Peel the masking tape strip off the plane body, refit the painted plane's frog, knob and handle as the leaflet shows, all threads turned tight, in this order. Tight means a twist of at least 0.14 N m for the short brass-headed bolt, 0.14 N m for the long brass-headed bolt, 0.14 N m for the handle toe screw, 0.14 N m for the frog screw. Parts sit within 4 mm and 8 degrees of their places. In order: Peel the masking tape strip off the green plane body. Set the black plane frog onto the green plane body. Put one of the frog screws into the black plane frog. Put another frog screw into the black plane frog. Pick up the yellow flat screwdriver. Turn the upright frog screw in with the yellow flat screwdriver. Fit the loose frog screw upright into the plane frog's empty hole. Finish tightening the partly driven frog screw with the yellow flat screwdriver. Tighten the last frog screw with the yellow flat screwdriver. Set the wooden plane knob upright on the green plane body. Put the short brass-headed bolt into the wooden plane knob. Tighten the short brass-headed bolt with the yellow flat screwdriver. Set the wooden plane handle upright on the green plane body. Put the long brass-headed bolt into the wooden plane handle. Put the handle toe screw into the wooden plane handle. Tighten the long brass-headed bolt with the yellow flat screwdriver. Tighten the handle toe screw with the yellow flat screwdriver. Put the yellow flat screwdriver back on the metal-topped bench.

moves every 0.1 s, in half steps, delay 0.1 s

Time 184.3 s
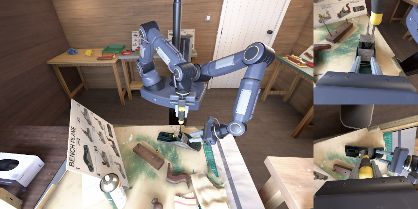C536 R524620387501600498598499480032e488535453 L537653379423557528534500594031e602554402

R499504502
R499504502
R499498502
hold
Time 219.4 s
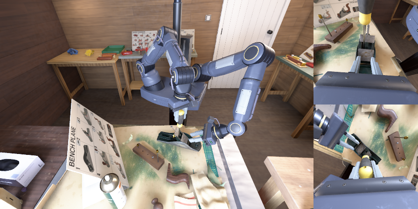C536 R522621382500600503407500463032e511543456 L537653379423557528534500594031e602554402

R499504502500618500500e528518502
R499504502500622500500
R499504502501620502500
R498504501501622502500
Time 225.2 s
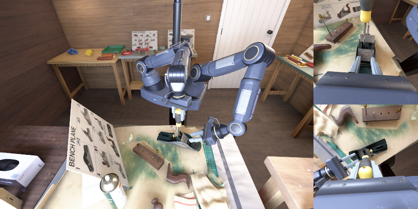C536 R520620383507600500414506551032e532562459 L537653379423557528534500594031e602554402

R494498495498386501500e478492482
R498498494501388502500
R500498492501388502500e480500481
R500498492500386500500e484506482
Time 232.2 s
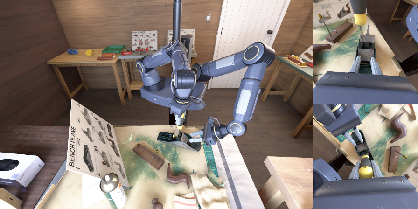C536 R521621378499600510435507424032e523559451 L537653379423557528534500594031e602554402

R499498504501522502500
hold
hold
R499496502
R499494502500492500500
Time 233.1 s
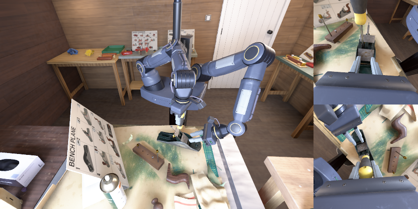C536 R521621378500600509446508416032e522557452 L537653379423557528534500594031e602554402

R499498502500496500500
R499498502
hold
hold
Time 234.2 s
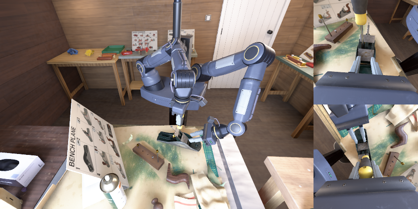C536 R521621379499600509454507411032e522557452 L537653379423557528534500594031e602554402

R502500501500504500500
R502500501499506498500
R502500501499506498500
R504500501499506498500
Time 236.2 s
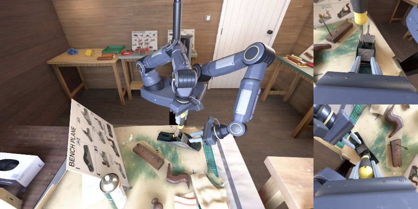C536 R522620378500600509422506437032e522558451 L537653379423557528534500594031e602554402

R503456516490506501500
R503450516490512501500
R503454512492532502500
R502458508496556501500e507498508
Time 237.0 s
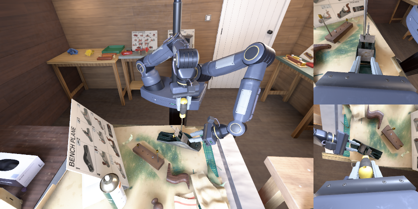C536 R524603381500600502401500489032e524552458 L537653379423557528534500594031e602554402

hold
hold
R499502502500460500500
R497504503500420500500
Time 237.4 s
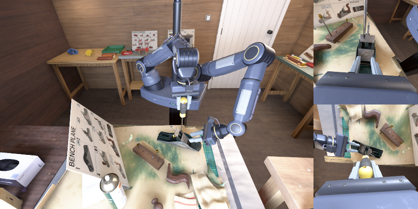C536 R524603381500600502400500490032e524552458 L537653379423557528534500594031e602554402

R497504503500400500500e490492501
R499504504498398501500
R499506504500400500500
R499506504500398500500e492492502
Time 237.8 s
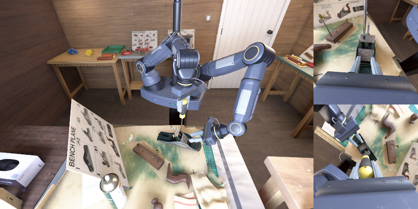C536 R524605381499600501431500428032e522550458 L537653379423557528534500594031e602554402

R497504503500400500500
R499504504498404501500
R499502502500438500500
R499500502500474500500e501502498
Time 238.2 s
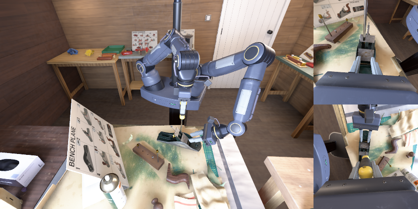C536 R524606381498600500491500400032e520547459 L537653379423557528534500594031e602554402

hold
R499498504
R499498504499494498500
R499500504499460498500
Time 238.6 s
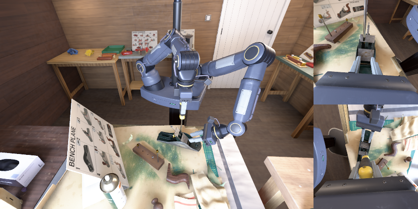C536 R524606381498600501496501400032e520547459 L537653379423557528534500594031e602554402

R499504502500424500500
R499504502500402500500e487492498
R498504501500400500500
R497504503498400501500
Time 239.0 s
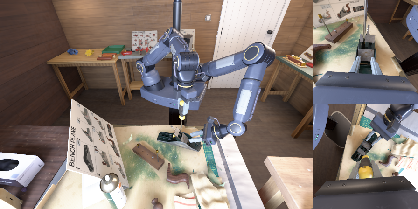C536 R524607381498600500548501412032e518545459 L537653379423557528534500594031e602554402

R497504503498400499500e483488499
R499506502500400500500
R499506502500404500500
R499502502500438500500
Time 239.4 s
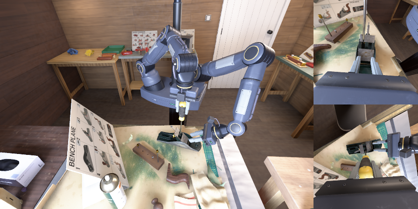C536 R523609381499600499594501465032e514543459 L537653379423557528534500594031e602554402

hold
R501498504500496500500
hold
R499498502
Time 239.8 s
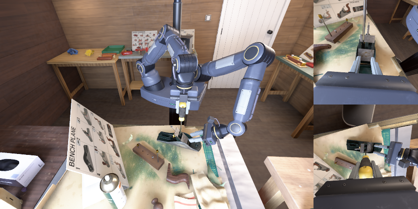C536 R523609381499600499599500484032e512541459 L537653379423557528534500594031e602554402

R497500503
R493516506
R492536507e510508497
R493548506e513512494
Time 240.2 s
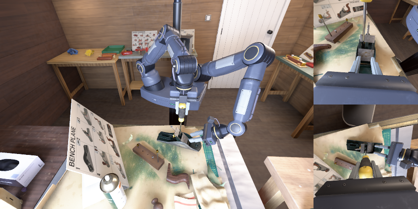C536 R523612381499600499599501483032e512541459 L537653379423557528534500594031e602554402

R499546504e512514490
R499530504e506510492
R499510502e503506495
hold
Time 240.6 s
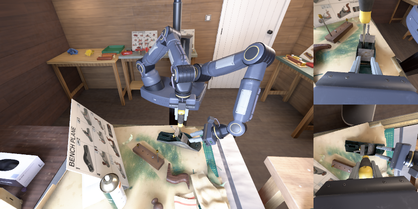C536 R522620381499600499599501483032e514543458 L537653379423557528534500594031e602554402

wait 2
R499502504
R499504504
R499504504
R499502502
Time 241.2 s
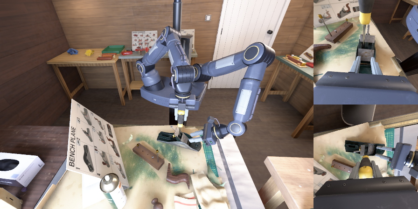C536 R522620381499600499599501483032e515543458 L537653379423557528534500594031e602554402

R499504502
R499498502
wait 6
R499500504
hold
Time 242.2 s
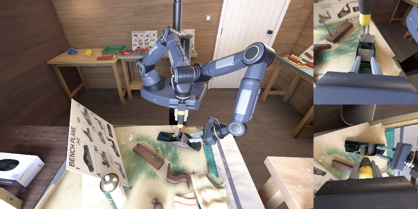C536 R522621381499600499599501483032e515544458 L537653379423557528534500594031e602554402

hold
R499500504502500499500
hold
hold
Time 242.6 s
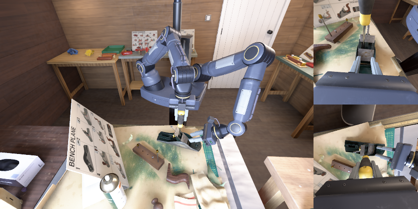C536 R522621381499600498599501483032e515543458 L537653379423557528534500594031e602554402

R499500504500546500500
R499500502502592499500e522520498
R499500502502616499500
R498500501500616500500
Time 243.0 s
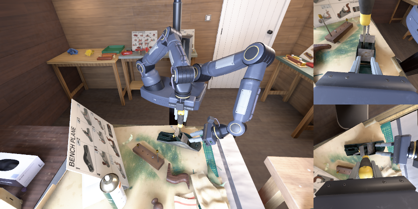C536 R522621381499600499589500454032e516545458 L537653379423557528534500594031e602554402

R499500502498616501500e525522501
R496500501498616501500
R496500501499616502500e527526498
R496500501501618502500
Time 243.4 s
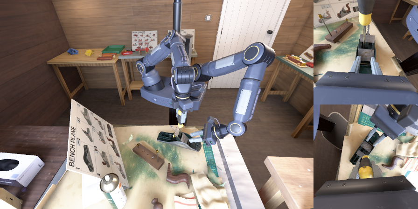C536 R522621381500600500526500403032e521549459 L537653379423557528534500594031e602554402

R497500503501618502500e525526499
R497500503501616502500
R497500505499618502500
R497500505501616502500e516524499
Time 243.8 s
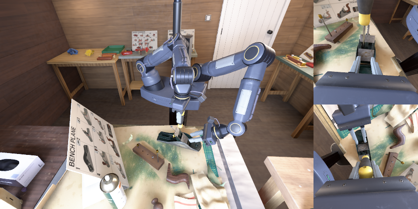C536 R522621381500600501445501416032e525553459 L537653379423557528534500594031e602554402

R497500505501616502500
R499500502501616502500e516526497
R497500505501616502500
R497500505501618502500e516522499
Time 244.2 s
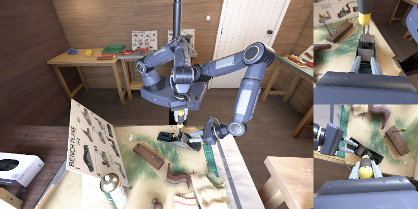C536 R522621381501600501402501483032e528557459 L537653379423557528534500594031e602554402

R499500504501618502500
R499500504500618500500e514522498
R499500504500616500500
R499500504500616500500e512522499
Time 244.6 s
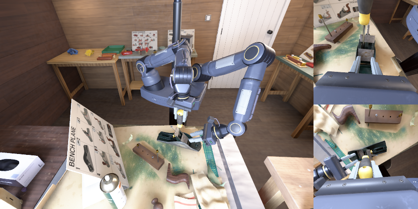C536 R522621382501600501421500562032e531560459 L537653379423557528534500594031e602554402

R501500504500616500500
R501500504500618500500e510522497
R501500504500616500500
R501500502499618498500e510522497
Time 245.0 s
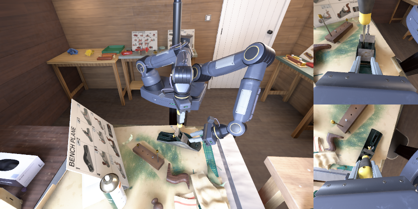C536 R522621382501600500492500600032e534564460 L537653379423558528534500594031e602554402

R501500502499616498500
R501500502500610500500
R502500501500572500500
R501500502499530498500
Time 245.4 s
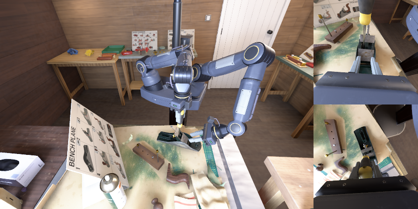C536 R522621382500600499567500574032e535567459 L537653379423557528534500594031e602554402

hold
hold
R501496504
R501492504500492500500e500502500
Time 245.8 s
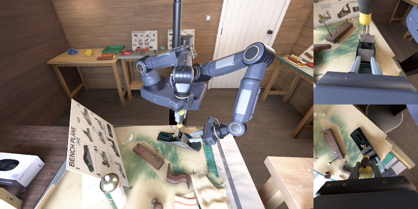C536 R522621382500600499576500564032e535568459 L537653379423557528534500594031e602554402

R499492504498454501500e501498502
R494496508498412501500e499490504
R494498508498390501500e496482507
R494498508498386501500e493480506
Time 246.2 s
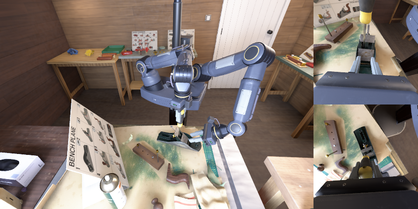C536 R522620382500600499553501585032e536567460 L537653379423557528534500594031e602554402

R493496506498386501500e491480505
R491496505498388499500e490482501
R490498503498386499500e487482498
R490498503498386501500e484480494
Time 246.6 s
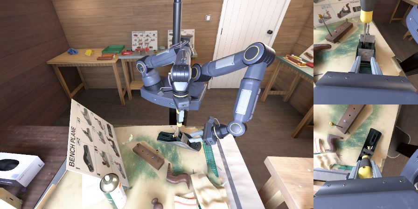C536 R521620383503600498475503597032e534562461 L537653379423557528534500594031e602554402

R492498500498386501500e481482493
R491498498498386501500e478482490
R491498497498386499500e475484485
R492498494498386499500e474488483
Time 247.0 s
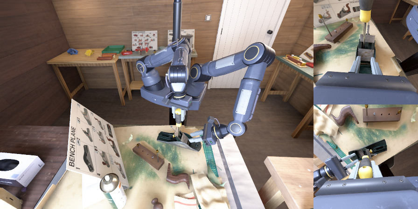C536 R520620382506600500413505549032e530558460 L537653379423557528534500594031e602554402

R494498493498386501500e473492481
R496498493500386500500e475496478
R498498492500384500500e476500476
R502498491500386500500e479502477
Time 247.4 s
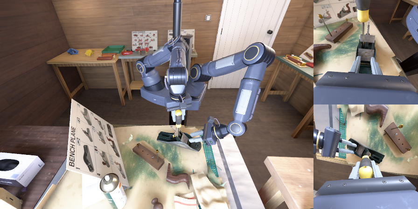C536 R519620380506600504405507470032e524555456 L537653379423557528534500594031e602554402

R505500494500386500500e482506480
R507500496502392499500
R506500498502432499500
R502500501500474500500
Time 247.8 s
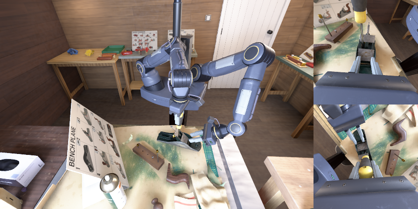C536 R520620378501600509455508411032e520556452 L537653379423557528534500594031e602554402

hold
hold
hold
R498498501
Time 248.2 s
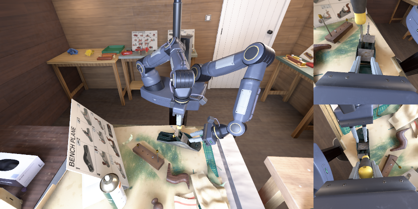C536 R521621378500600509466508406032e520556452 L537653379423557528534500594031e602554403

R496500501
hold
R499500504
R501500504
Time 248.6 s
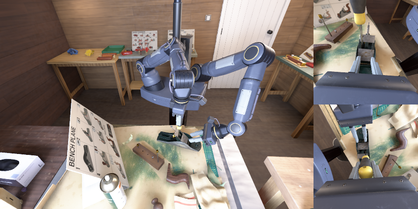C536 R520621378500600509466508407032e520556451 L537653379423557528534500594031e602554402

R501502502500502500500
R502500501500504500500
R502500501500506500500
R502500501498506501500
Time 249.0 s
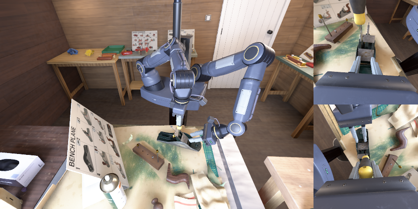C536 R521621378500600509464508407032e520556451 L537653379423557528534500594031e602554402

R502500501499506498500
R502500501
R504500501499504498500
R507498502498506499500
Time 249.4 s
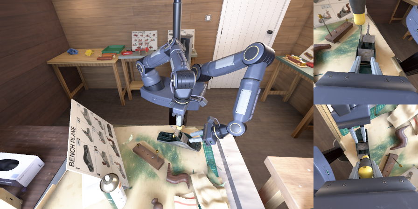C536 R521621378499600510461508408032e520557451 L537653379423557528534500594031e602554402

R505498503498508499500
R503500503498518499500
R499498502500528500500
R499498502501534502500
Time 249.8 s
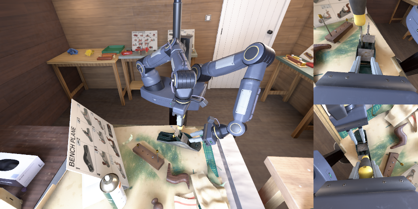C536 R522621378500600509452507413032e520557451 L537653379423557528534500594031e602554402

R497498503501536502500
R497500505501536502500
R497500505501536502500
R497500505501524502500
